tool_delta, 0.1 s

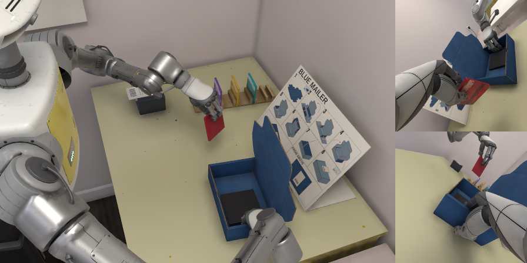R 163 1052 617, -6 97 23, -24 -24 94, 16, tips 16 35 134, 25 67 136, 6 67 135, -11 67 131. L 56 879 955, 43 90 7, -74 30 60, 3, tips 17 -40 134, 26 -59 135, 6 -59 136, -11 -46 60. Base. Camera 1074, 0 71 71, 100 -1 0

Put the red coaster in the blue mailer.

R500500500500500500499t500502500i500500500m500500500r500500500 L536468501512506514497t500480493i498510496m500510495r500500500 B500500500
